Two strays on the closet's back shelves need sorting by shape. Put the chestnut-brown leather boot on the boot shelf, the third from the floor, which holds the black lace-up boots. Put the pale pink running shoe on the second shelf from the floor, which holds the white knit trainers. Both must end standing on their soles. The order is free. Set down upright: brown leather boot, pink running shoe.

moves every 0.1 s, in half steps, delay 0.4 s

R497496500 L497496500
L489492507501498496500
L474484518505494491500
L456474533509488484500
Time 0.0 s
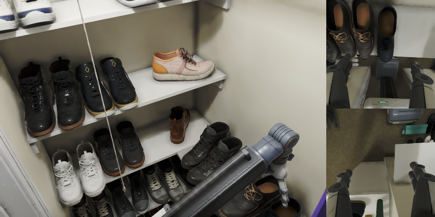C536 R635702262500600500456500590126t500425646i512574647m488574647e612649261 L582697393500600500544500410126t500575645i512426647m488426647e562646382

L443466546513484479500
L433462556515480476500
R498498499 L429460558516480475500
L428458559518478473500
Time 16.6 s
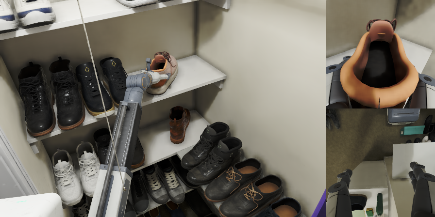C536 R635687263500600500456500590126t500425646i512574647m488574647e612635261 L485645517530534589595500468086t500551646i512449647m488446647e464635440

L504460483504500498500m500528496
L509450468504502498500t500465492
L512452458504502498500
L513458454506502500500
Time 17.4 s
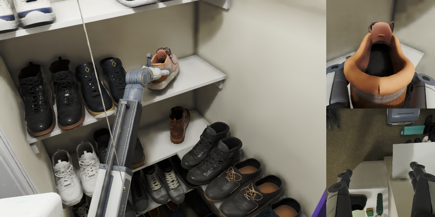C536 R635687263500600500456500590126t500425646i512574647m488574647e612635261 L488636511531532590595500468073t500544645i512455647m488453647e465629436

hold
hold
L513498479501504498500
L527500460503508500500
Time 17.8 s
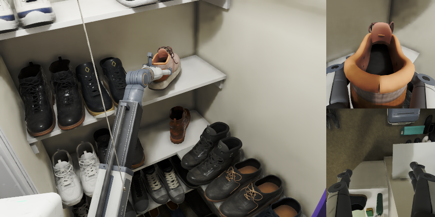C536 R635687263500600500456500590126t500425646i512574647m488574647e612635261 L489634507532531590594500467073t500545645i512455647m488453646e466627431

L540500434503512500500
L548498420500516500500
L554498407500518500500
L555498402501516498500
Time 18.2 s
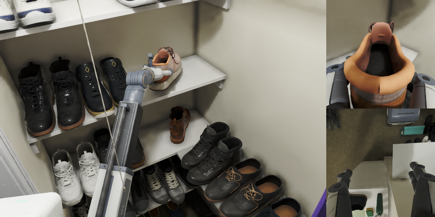C536 R635687263500600500456500590126t500425646i512574647m488574647e612635261 L491634505533531589594500465073t500544645i512455647m488453646e466627430

L555502399501516498500
L553508401500514500500
L548522410500510500500
L545536423
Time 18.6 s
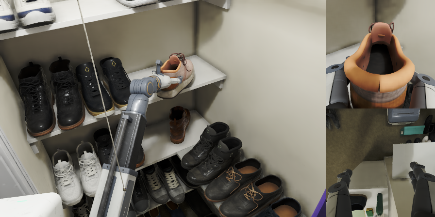C536 R635687263500600500456500590126t500425646i512574647m488574647e612635261 L502635488542531585589500455073t500545645i512455647m488453646e470629418

L535556443501500498500
L528574461500494500500
L517592480500486500500
L505602494500478500500
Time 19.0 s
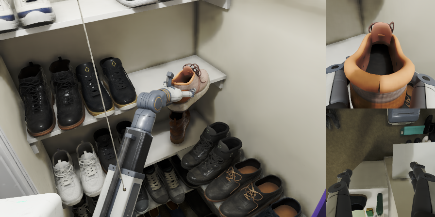C536 R635687263500600500456500590126t500425646i512574647m488574647e612635261 L513639469549531581586500448073t500545645i512455647m488453646e475633402

L491608508500472500500
L476604516500470500500
L458594522500468500500
L441582523498464499500
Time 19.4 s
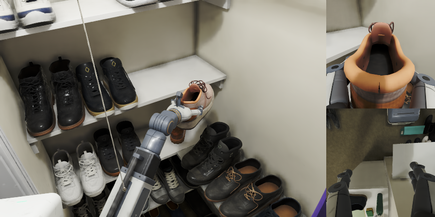C536 R635687263500600500456500590126t500425646i512574647m488574647e612635261 L519656462543531584589500454073t500545645i512455647m488453646e481646392

L421566524498462499500
L408554527500464500500
L402544529499466502500
L402542534499470502500
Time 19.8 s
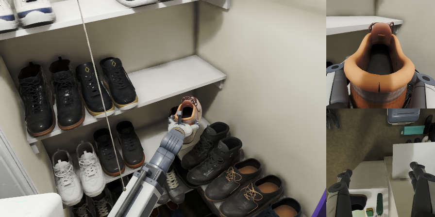C536 R635687263500600500456500590126t500425646i512574647m488574647e612635261 L512678466523532592597500475073t500545645i512455647m488453646e485664390

L410544544500478500500
L420554553500484500500
L437564562
L452574565
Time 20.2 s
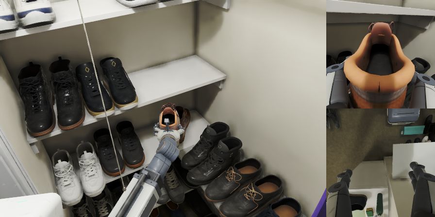C536 R635687263500600500456500590126t500425646i512574647m488574647e612635261 L493690472499533594600500501073t500545645i512455647m488453646e482674392

L468580568500504500500
L480584567500508500500
L488588563501510498500
L495590559501510498500
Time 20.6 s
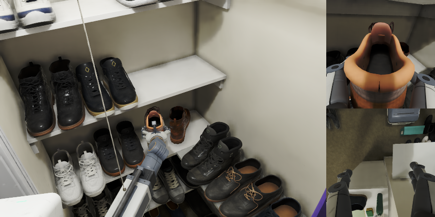C536 R635687263500600500456500590126t500425646i512574647m488574647e612635261 L478703484491534594600500510073t500545645i512455647m488453646e475683402

L498586551502510501500
L499578541502508501500
L499566528500506500500
L500554518500504500500
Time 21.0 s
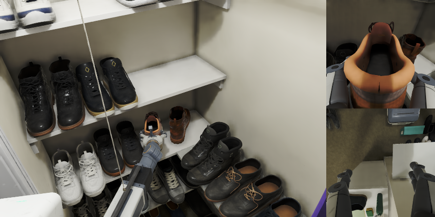C536 R635687263500600500456500590126t500425646i512574647m488574647e612635261 L474720497495534594600499505073t500545645i512455647m488453646e470697416

L501542508500504500500
L500532503
L500522500
L500518500
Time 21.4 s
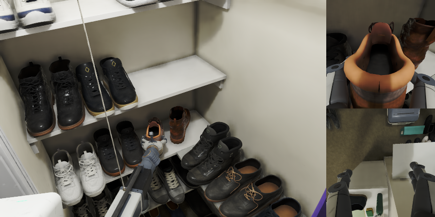C536 R635687263500600500456500590126t500425646i512574647m488574647e612635261 L474739507501534594600500499073t500545645i512455647m488453646e468712425

L500510500
hold
L498502499500500500500
hold
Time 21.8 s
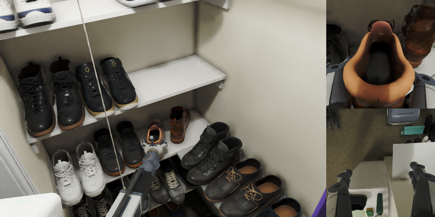C536 R635687263500600500456500590126t500425646i512574647m488574647e612635261 L474745508502534594600500498073t500545645i512455647m488453647e467718427

hold
Lt500474495i500522497m500520498
Lt500491500i500508500m500507500
Lt500501500i500499500m500499500
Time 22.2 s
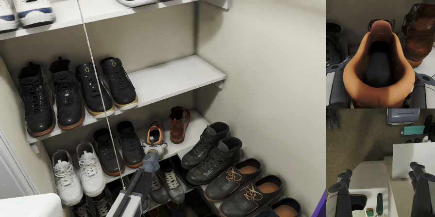C536 R635687262500600500456500590126t500425646i512574647m488574647e612635261 L474747508502533594600499498073t500545645i512456647m488453647e467720427

Lt500502500i500498500m500498500
Lt500503500i500497500m500497500
L498502499t500503500i500497500m500497500
Lt500512500i500489500m500489500
Lt500514500i500486500m500489500
Lt500511500i500491500m500493500
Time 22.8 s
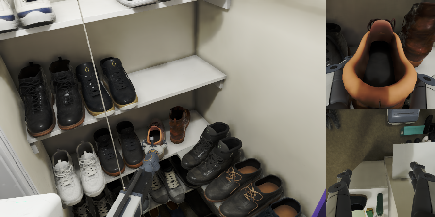C536 R635687262500600500456500590126t500425646i512574647m488574647e612635261 L474747508502534594600499498079t500548645i512453647m488451647e467720427

Lt500503500i500497500m500499500
hold
hold
L500496497
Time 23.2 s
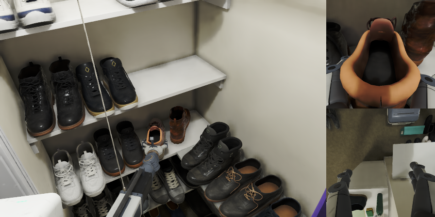C536 R635687263500600500456500590126t500425646i512574647m488574647e612635261 L474747508502534594600500498102t500560646i512441647m488441647e467720427

L498484487
L498468475
L500450463
L504436459
L511420457503504500500
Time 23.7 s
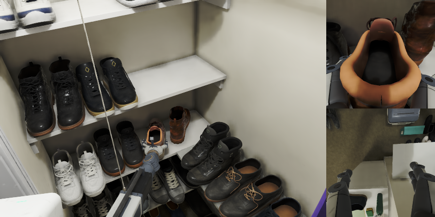C536 R635687263500600500456500590126t500425646i512574647m488574647e612635261 L474747508502534594600500498103t500560646i512440647m488441647e467720427

L521412460507508501500
L533420473508510499500
L546438489510512498500
L559458511511512499500
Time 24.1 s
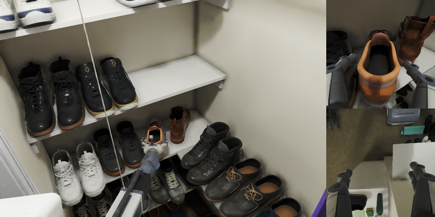C536 R635687263500600500456500590126t500425646i512574647m488574647e612635261 L475736500502534594600500498103t500560646i512440647m488441647e467712420

L567474529511512499500
L569490549510512498500
L564502563507510498500
L549508563506508500500
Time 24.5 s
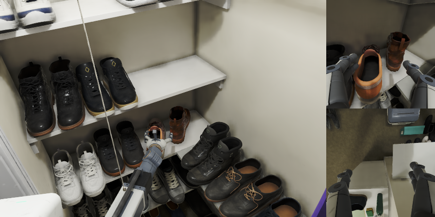C536 R635687262500600500456500590126t500425646i512574647m488574647e612635261 L483721496510528595599500490103t500560646i512440647m488441647e469702414

L534508550504506498500
L515504526
hold
hold
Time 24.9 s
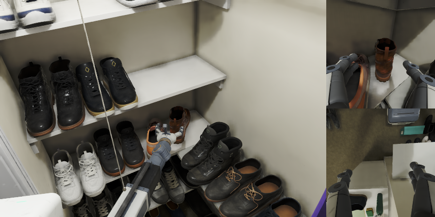C536 R635687263500600500456500590126t500425646i512574647m488574647e612635261 L497720507517522596598500483103t500560646i512440647m488441647e478703423

hold
L505504522t500504500i500497500m500496500
L511510546502502501500t500505500i500496500m500495500
L517516572t500504500m500496500
L519520582
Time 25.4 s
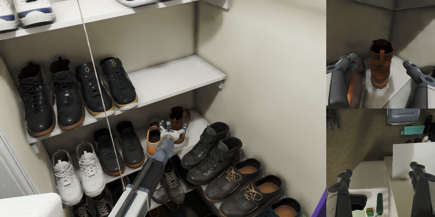C536 R635687263500600500456500590126t500425646i512574647m488574647e612635261 L501721512519521596598499481103t500560646i512440647m488441647e481706430

L519520579
L515516568
L510512553
L507508541
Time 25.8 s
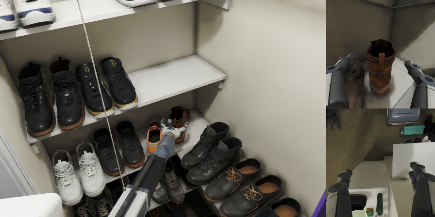C536 R635687263500600500456500590126t500425646i512574647m488574647e612635261 L502723519520520596598500480110t500564646i512437647m488437647e483708439

L503502521
hold
hold
Lt500494500i500503500m500504500
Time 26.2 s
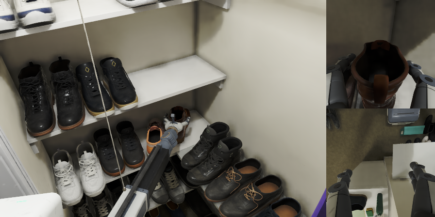C536 R635687263500600500456500590126t500425646i512574647m488574647e612635261 L506728536520520596598500480112t500565646i512437647m488437647e487712454

Li500504500
Lm500504500
Lt500497500i500504500m500504500
Li500504500m500504500
Li500504500m500505500
Lt500498500i500504500m500505500
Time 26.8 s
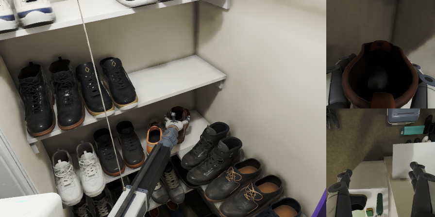C536 R635687263500600500456500590126t500425646i512574647m488574647e612635261 L507729539520520596598500480104t500560646i512439647m488440647e488712457

Lt500497500i500504500m500505500
Lt500497500i500504500m500505500
Lt500497500i500504500m500505500
Lt500497500i500504500m500499500
Lt500497500i500504500m500499500
Lt500496500i500499500m500499500
Li500499500
Lt500497500
Lt500497500
